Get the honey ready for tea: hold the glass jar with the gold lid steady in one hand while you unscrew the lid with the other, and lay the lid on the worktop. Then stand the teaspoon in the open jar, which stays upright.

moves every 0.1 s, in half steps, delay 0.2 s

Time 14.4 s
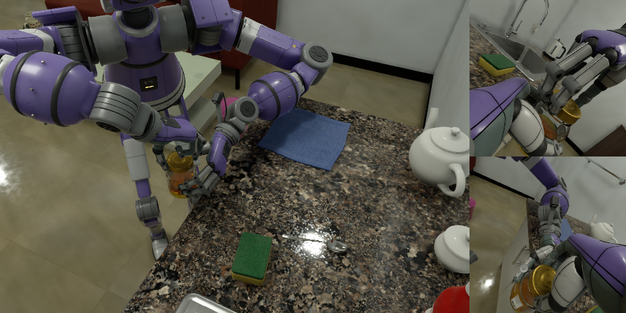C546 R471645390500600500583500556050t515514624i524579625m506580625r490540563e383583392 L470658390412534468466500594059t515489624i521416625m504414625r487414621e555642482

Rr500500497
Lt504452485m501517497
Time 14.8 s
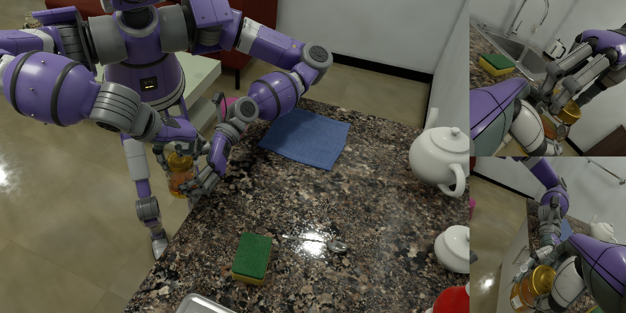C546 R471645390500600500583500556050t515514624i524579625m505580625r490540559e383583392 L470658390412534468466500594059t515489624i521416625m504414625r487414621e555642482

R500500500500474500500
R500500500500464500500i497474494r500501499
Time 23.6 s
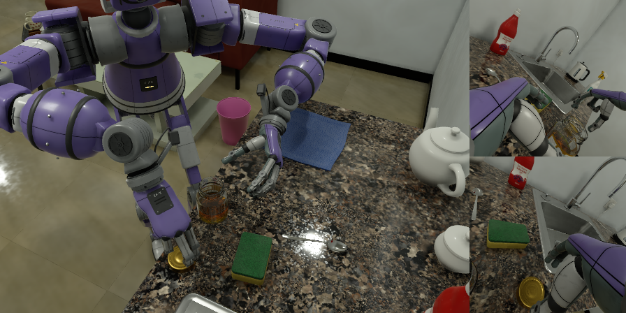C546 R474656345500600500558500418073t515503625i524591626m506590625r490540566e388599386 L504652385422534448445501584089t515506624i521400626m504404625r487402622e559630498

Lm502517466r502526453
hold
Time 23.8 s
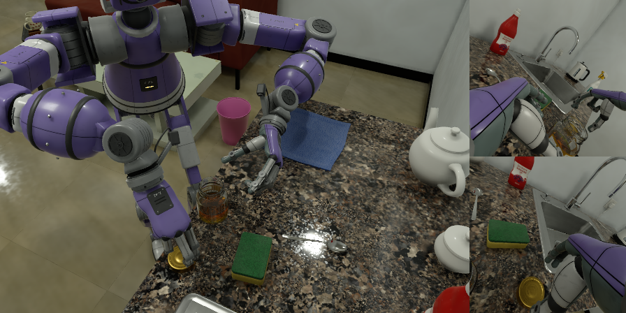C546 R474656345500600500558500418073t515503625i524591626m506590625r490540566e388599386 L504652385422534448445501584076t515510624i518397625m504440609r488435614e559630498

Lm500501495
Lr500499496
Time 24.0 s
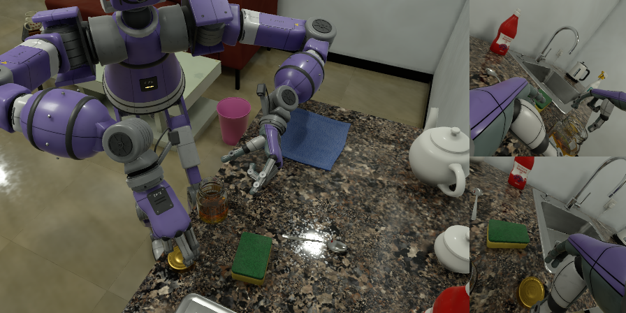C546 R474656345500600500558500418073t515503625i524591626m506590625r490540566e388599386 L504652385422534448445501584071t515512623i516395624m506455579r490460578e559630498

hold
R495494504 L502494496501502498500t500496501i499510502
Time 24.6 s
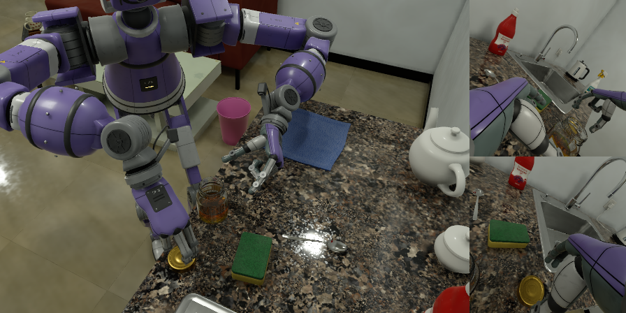C546 R473654347500600500558500418073t515503625i524591626m506590625r490540566e386598387 L504650384421537451447501585063t515508624i515403625m506456575r490459566e560627497

R475464534 L521460477512518477500t500488488i501510486
R477462535e472472515 L527464469513522471500t500488483i501510490
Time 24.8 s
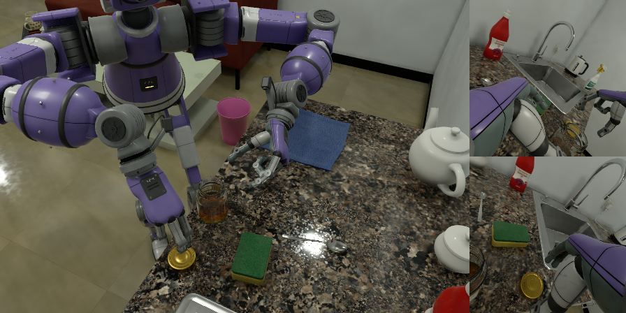C546 R471650350500600500558499418073t515503625i524591626m506590625r490540566e383596388 L507646383422545456451501587050t515501624i515414622m506456575r490459566e560621494

R474460536 L531472462514526464500t500491486i501510497
R476464533 L536480458514530460500t501489492i501511500
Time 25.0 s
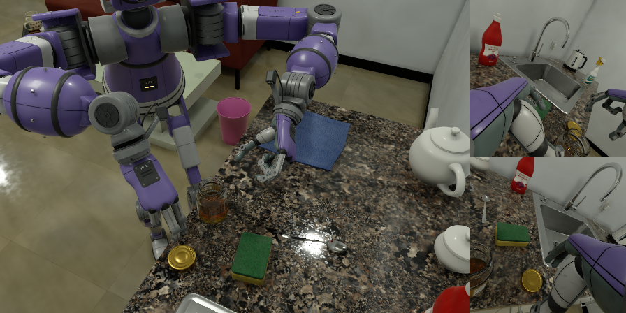C546 R468646354501600500558499418073t515503625i524591626m506590625r490540566e379593389 L509642380424553463457501590038t515492620i516421611m506456575r490459566e560616491

R480472526 L536488458512530459500t501489497i500505500
R490484515 L537494456511528458500t502489499i501504500
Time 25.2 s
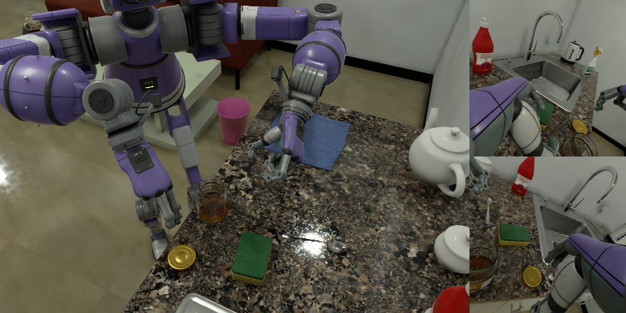C546 R465642358501600500558499418073t515503625i524591626m506590625r490540566e376590391 L513639377428564473466501594028t516485609i516427607m506456575r490459566e560614485

L537496459508528459500t500497499i501505498m500500499r500500499
L537496459504528457500t500505500i500502500m501500500r500501500
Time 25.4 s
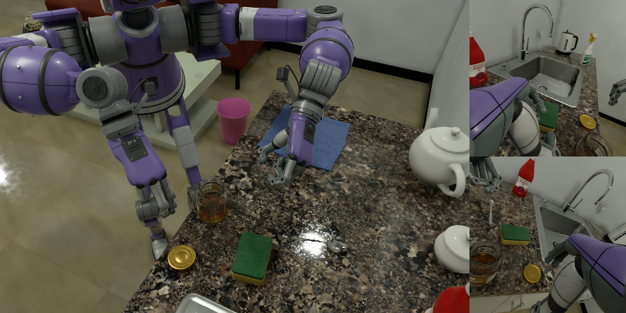C546 R463639361501600500558499418073t515503625i524591626m506590625r490540566e373589392 L517638373436575484477501597019t516479606i517433608m506457574r490459566e558612477

L536498458503528456500t500501500m501500500e469474439
L535504459500528457500t501498501m500500501r500500501e468474440
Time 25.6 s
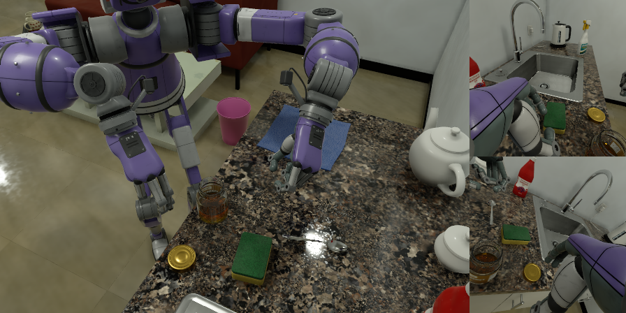C546 R463638361500600500558500418073t515503625i524591626m506590625r490540566e373588392 L521638368447584493488500599013t517474606i518434608m506457574r490459566e556610469

L533514463497528458500
L523548474497524462500t500496500i500501500m499500500
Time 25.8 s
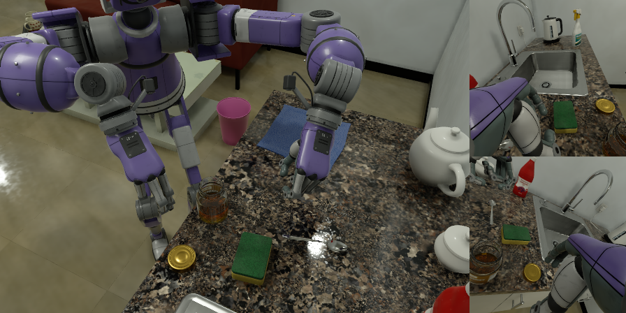C546 R463638361500600500558500418073t515503625i524591626m506590625r490540566e373588392 L527638363464593500501500600016t517477606i517435608m507457574r490460566e550606459

L510582485495522466500t501491496i502509496m500500498r500500498
L504592493496518473500t500498500i500499500m500500499r501500500
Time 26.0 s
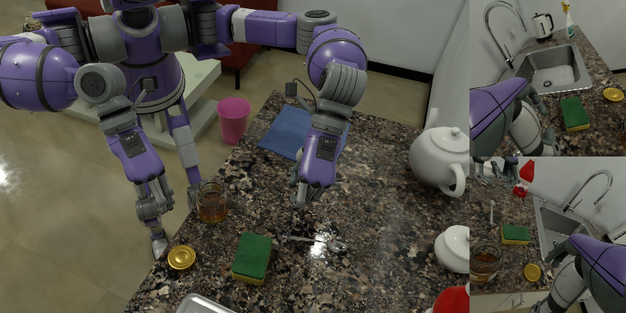C546 R463638361500600500558500418073t515503625i524591626m506590625r490540566e373588392 L530640360475597502509501600013t517474607i517435608m506457575r490460566e549605456

L501584498497512480500i500498500
L497566501496508487500i499495502m500500501r500500501
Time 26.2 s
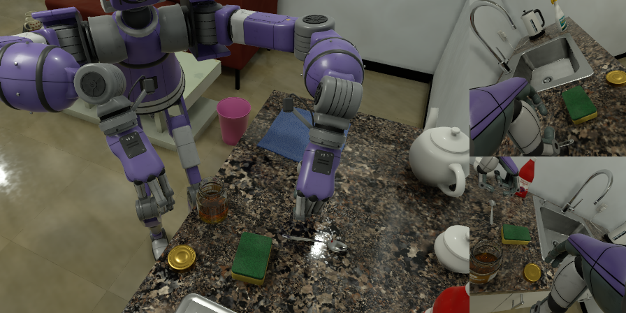C546 R463638361500600500558500418073t515503625i524591626m506590625r490540566e373588392 L532648358487599502518500598010t517471606i518436607m506457574r490460566e548608454

L497552501497506489500e503510504
L499528502t500501500e501502498
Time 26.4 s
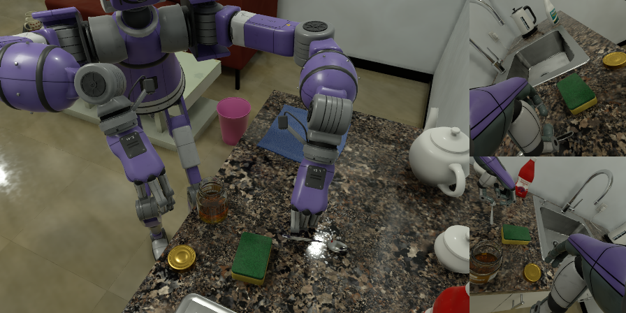C546 R463638361500600500558500418073t515503625i524591626m506590625r490540566e373588392 L532659358496600501523500597009t518470606i518435607m506457573r491460566e549613454

L498510499
L500500500
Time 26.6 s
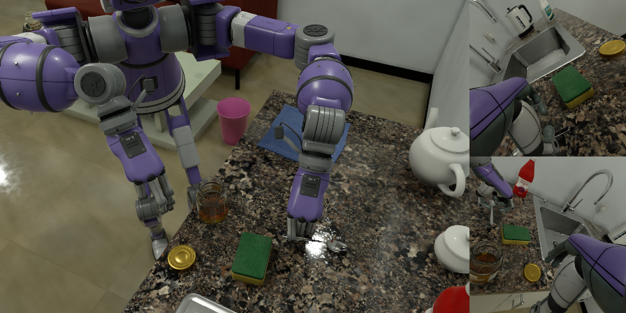C546 R463638361500600500558500418073t515503625i524591626m506590625r490540566e373588392 L532663358499600500525500597010t517471607i518435608m506457574r490460566e549613454

hold
L500500500
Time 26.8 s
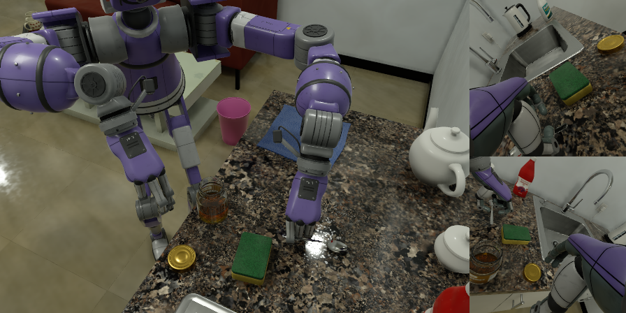C546 R463638361500600500558500418073t515503625i524591626m506590625r490540566e373589392 L532665358500600500525500597011t517471607i518435608m506457574r490460566e549613454

L500514500
L500532500500502500500
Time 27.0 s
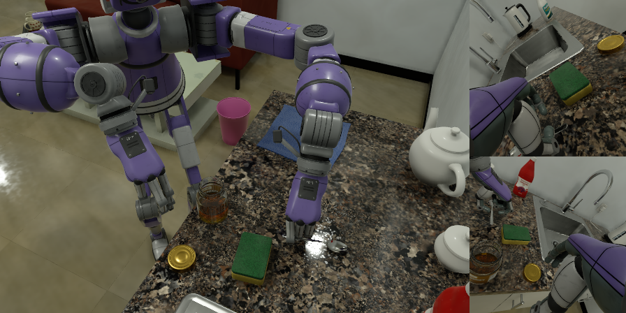C546 R463638361500600500558500418073t515503625i524591626m506590625r490540566e373588392 L532665358500600500525500597011t517472607i518435608m506457574r490460566e549613454

L502542501
L502540501
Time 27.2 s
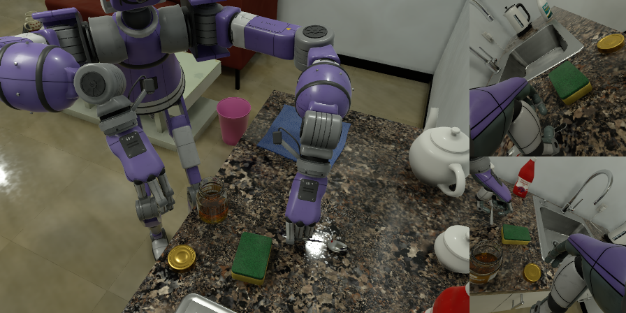C546 R463638361500600500558500418073t515503625i524591626m506590625r490540566e373588392 L532667358500600500525500597011t517472607i518435608m506457574r490460566e549614454

L499534502
L499526502
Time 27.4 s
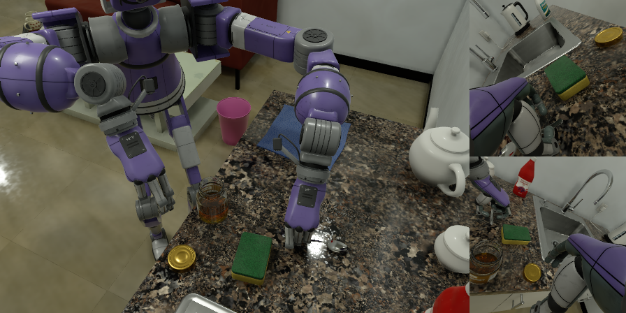C546 R463638361500600500558500418073t515503625i524591626m506590625r490540566e373588392 L532671358500600500526500597011t517472607i518435608m506457574r490460566e549616454

L499514502
L500506500
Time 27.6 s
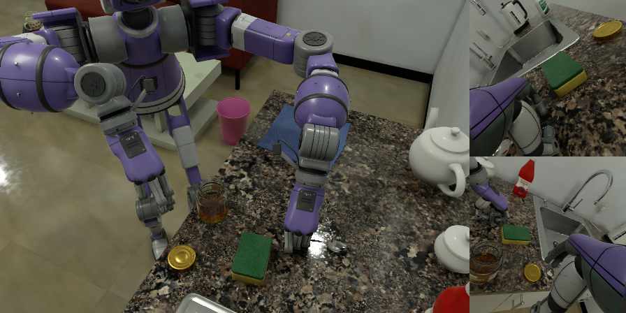C546 R463638361500600500558500418073t515503625i524591626m506590625r490540566e373588392 L532674358500600500526500597011t517472607i518435608m506457574r490460566e549618454

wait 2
Lt500498500i500501501
Lt500495500i500504501
hold
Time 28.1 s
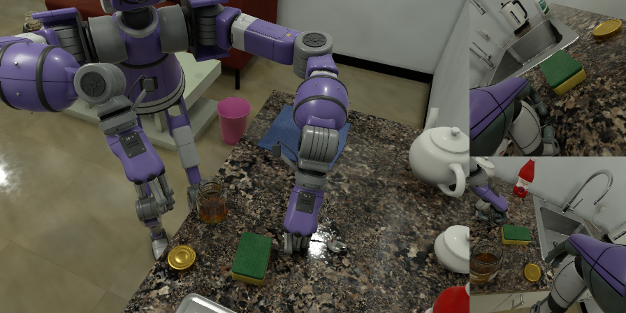C546 R463638362500600500558500418073t515503625i524591626m506590625r490540566e373588392 L532675358500600500526500597011t517472606i518435607m506457574r490460566e549619454

Li500504500
L501506503t500498500i500505500
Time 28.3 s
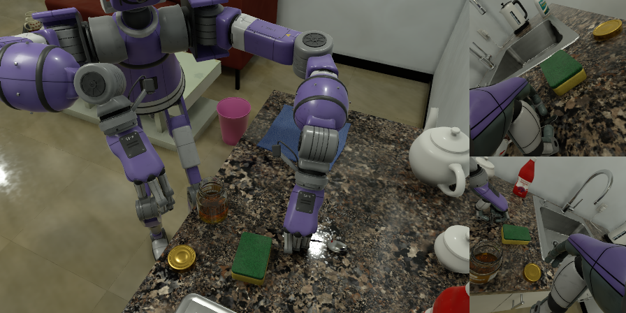C546 R463638361500600500558500418073t515503625i524591626m506590625r490540566e373588392 L532675358500600500526500597007t517469606i518437607m506457574r490460566e549619454

hold
Lt500498500i500504501
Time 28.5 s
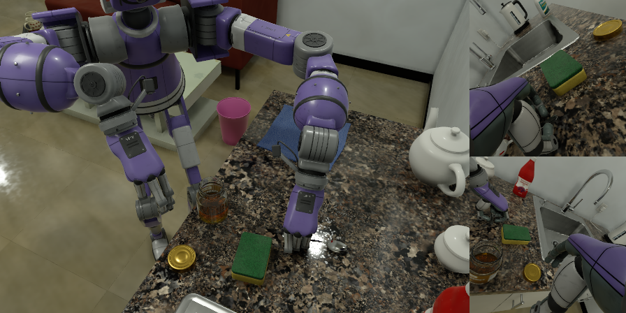C546 R463638361500600500558500418073t515503625i524591626m506590625r490540566e373588392 L532675358500600500526500597004t517467606i518438607m506457574r490460566e549619454

Lt500498500i500504501
Lt500497500i500504501
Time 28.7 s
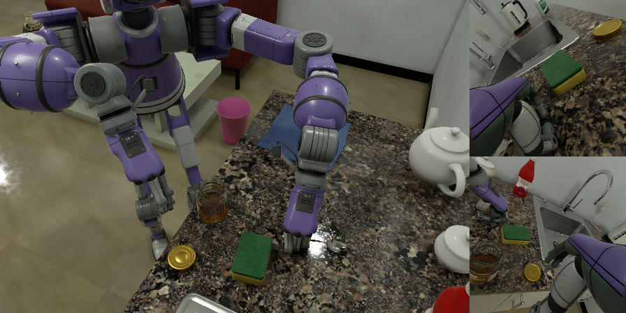C546 R463638361500600500558500418073t515503625i524591626m506590625r490540566e373588392 L532675358500600500526500597002t517466606i518441607m506457574r490460566e549619454

Li500505500
Lt500497500i500505500
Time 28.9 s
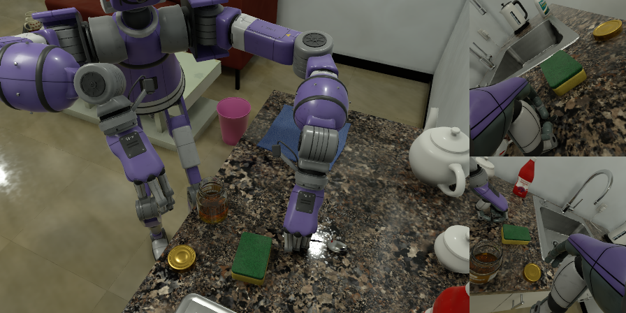C546 R463638361500600500558500418073t515503625i524591626m506590625r490540566e373588392 L532675358500600500526501597000t517465606i518443608m506457574r490460566e549619454

Lt500501500i500501500
Lt501498498i501503498m500500499r500500498
L501508503t501496497i501504497m500500497r500500497
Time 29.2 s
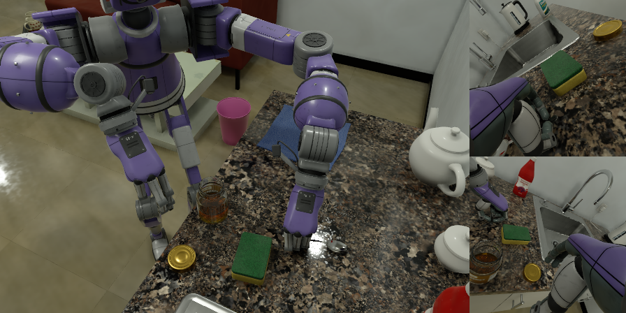C546 R463638361500600500558500418073t515503625i524591626m506590625r490540566e373588392 L532675358500600499526501597000t517464607i519444608m506457574r490460566e549619454

hold
Lt500495497i500505498m500500497r500500497
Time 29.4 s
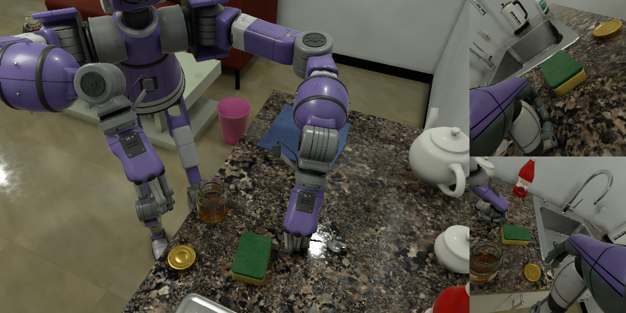C546 R463638361500600500558500418073t515503625i524591626m506590625r490540566e373588392 L532675358500600500526500597000t517464606i519445608m506457574r490460566e549619454

Lm500500497r500500497
Lt500495498m500500497
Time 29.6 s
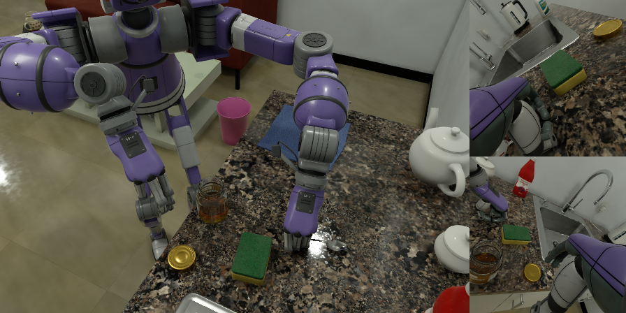C546 R463638361500600500558500418073t515503625i524591626m506590625r490540566e373588392 L532675358500600500526500597000t518464606i519445607m506457571r490460563e549619454

Lm500500497r500500497
hold
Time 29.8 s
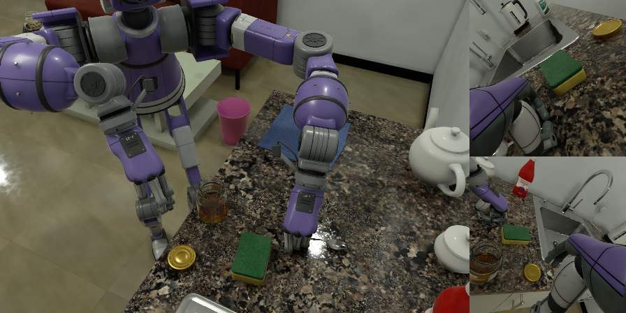C546 R463638361500600500558500418073t515503625i524591626m506590625r490540566e373588392 L532675358500600500526500597000t518464606i519445607m506457570r490460562e549619454

L501494503m500500497r500499497
L502480501
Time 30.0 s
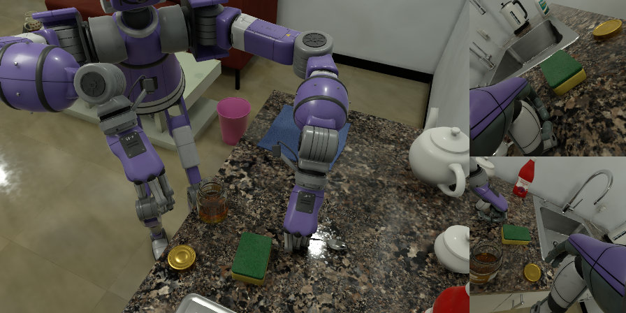C546 R463638361500600500558500418073t515503625i524591626m506590625r490540566e373588392 L532675358500600500526500597000t518464606i519445607m506457568r490460561e549619454

L500462500499500502500
L497450501502498505500t501494497i501504499m500499498r500499498e500478500
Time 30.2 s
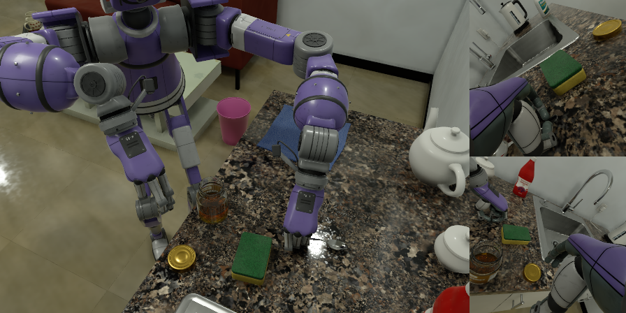C546 R463638361500600500558500418073t515503625i524591626m506590625r490540566e373588392 L532674359500600500526500597000t518464606i519446607m507457566r490459558e549618454

L497436501505494516500e497472496
L497420501507490526500
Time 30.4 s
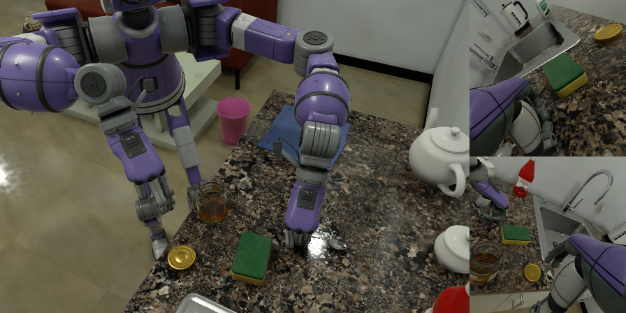C546 R463638361500600500558500418073t515503625i524591626m506590625r490540566e373588392 L532671358499600500526500597000t518464606i519446607m507457565r490459558e549617455

L495406502507486535500m500499498r500499499
L493396505508484540500t500496498i500502499m500499500r500499501
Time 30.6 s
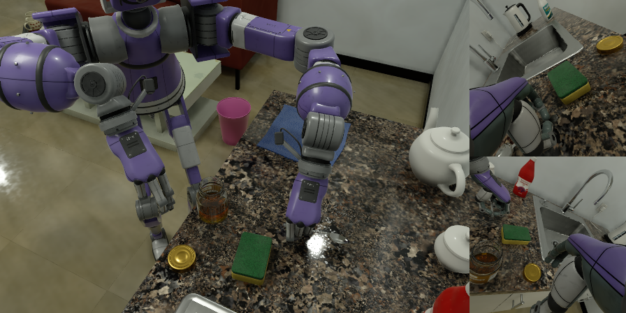C546 R463638361500600500558500418073t515503625i524591626m506590625r490540566e373588392 L532664359494600501524500597000t518464607i519446607m507456564r490458556e549614455

L493390505506484544500
L493394505506484544500m500501502r500501502e496474498
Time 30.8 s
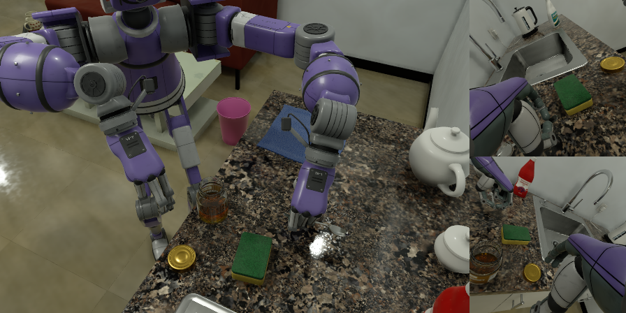C546 R463638361500600500558500418073t515503625i524591626m506590625r490540566e373588392 L531655359482598503519500598000t518464607i519446608m507455564r490458556e549612455

L490400506504484545500e498476499
L485410508502484544500e503486506
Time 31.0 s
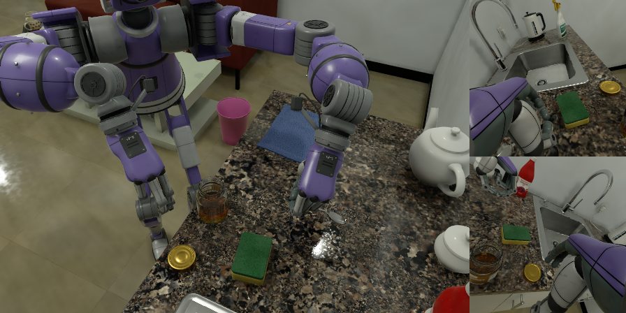C546 R463638361500600500558500418073t515503625i524591626m506590625r490540566e373588392 L529643360467594504513500599000t518464607i519446608m507455564r490457557e548610454

L478434511502484544500e510498519
L469458516502484544500m500500502r500500501
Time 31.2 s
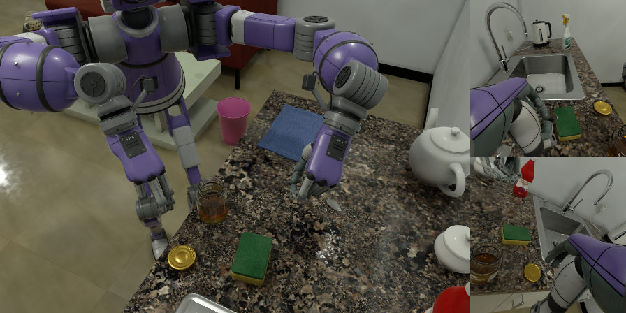C546 R463638361500600500558500418073t515503625i524591626m506590625r490540566e373588392 L527632360451587503507500600000t518464607i519446608m507456565r490458558e548607454

L462476516499484545500
L457486518497484544500
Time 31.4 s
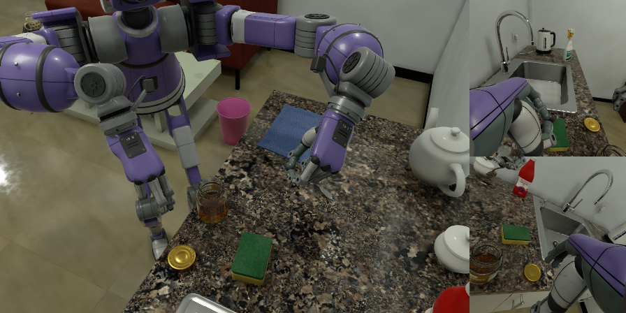C546 R463638361500600500558500418073t515503625i524591626m506590625r490540566e373588392 L525623361438578500501500600000t518464607i519446608m507456565r490458558e549607456

L456488520496486543500
L456488520495486545500
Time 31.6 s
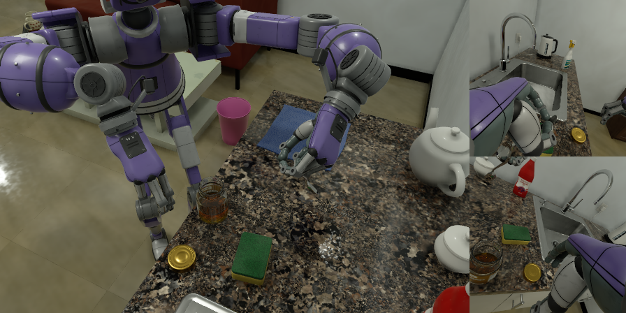C546 R463638361500600500558500418073t515503625i524591626m506590625r490540566e373588392 L520620363426567496495500600000t518463607i519446608m507456566r490458558e552609461

L456490520493484544500
L453490521493484544500e516526547
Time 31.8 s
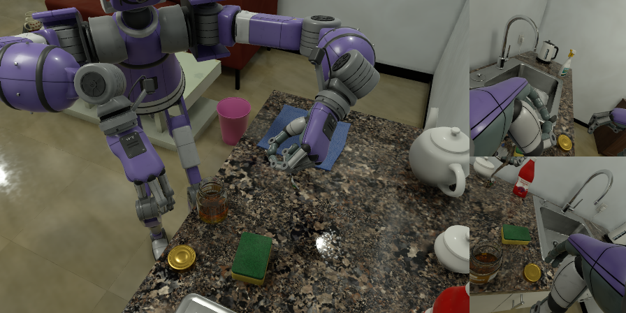C546 R463638361500600500558500418073t515503625i524591626m506590625r490540566e373588392 L514618365415551490488500599000t518463607i519446608m507456567r490458559e555614468

L449492521491484543500e513522545
L441496521489484542500
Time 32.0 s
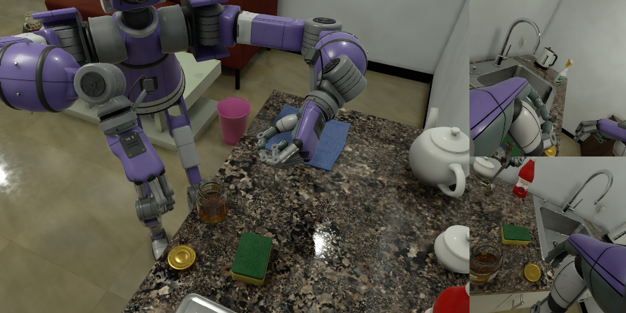C546 R463638361500600500558500418073t515503625i524591626m506590625r490540566e373588392 L508616367408536483482500598000t518463607i519446608m507456567r490458559e557617473

L432502526490488536500
L430508527492490528500
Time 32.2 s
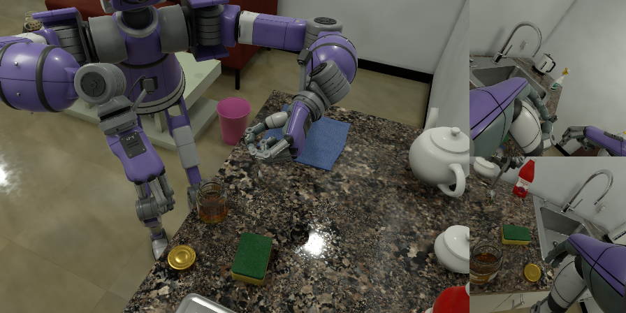C546 R463638361500600500558500418073t515503625i524591626m506590625r490540566e373588392 L504615368406525478478500597000t518463607i519446608m507456567r490458559e558618475

L439508522494494520500t501495497i501503499
L451506520495496513500
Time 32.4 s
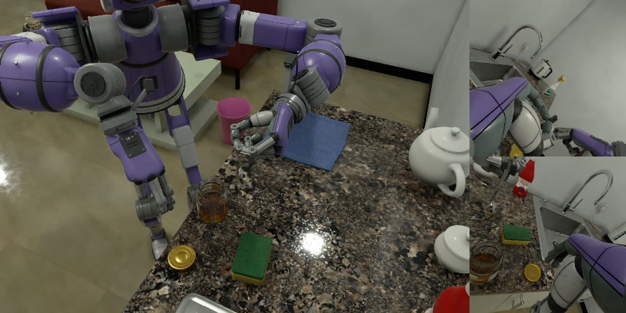C546 R463638361500600500558500418073t515503625i524591626m506590625r490540566e373588392 L497615371404511473473500596000t517463607i519446608m507456567r490458559e558621478

L472506510
L491502504
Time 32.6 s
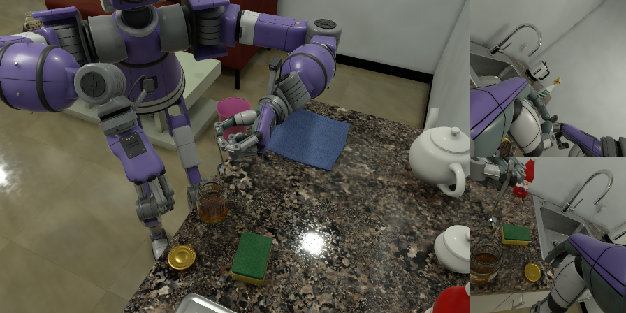C546 R463638361500600500558500418073t515503625i524591626m506590625r490540566e373588392 L490615374405503470470500595000t517463607i519446608m507456567r490458559e559621479

hold
hold
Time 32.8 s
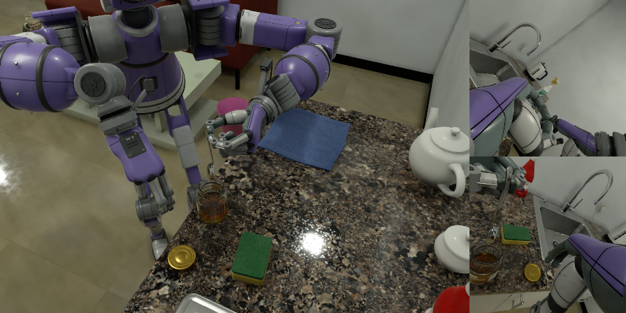C546 R463638361500600500558500418073t515503625i524591626m506590625r490540566e373588392 L487616375405500469469500595000t518463607i520446608m507456567r490458559e559621479

L501520498502500496500
L501542498503500495500
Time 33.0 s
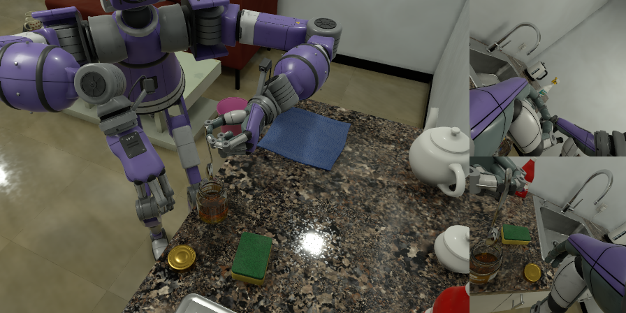C546 R463638361500600500558500418073t515503625i524591626m506590625r490540566e373588392 L487616375405500469469500595000t518463607i520446608m507456567r490458559e559621479

L502558501
L504564502500500500500
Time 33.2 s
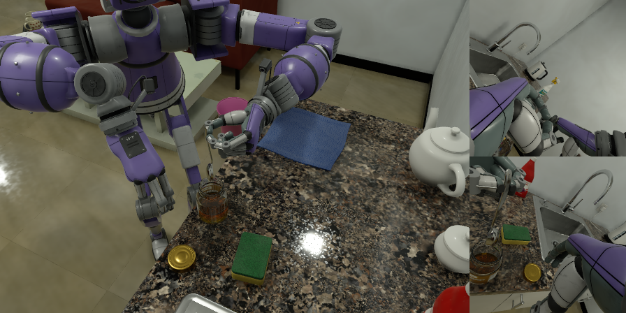C546 R463638361500600500558500418073t515503625i524591626m506590625r490540566e373588392 L487617375405501469469500595000t518463607i520446608m507456567r490458559e559621479

L504562502499500502500
L504558500498500504500
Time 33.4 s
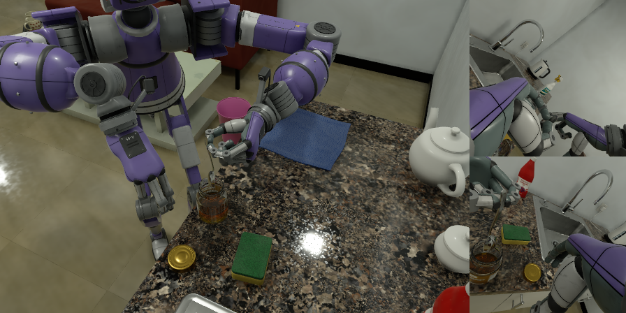C546 R463638361500600500558500418073t515503625i524591626m506590625r490540566e373588392 L487623375405503469469500595000t518463607i520446608m507456567r490458559e558625479

L504554500
L504550502
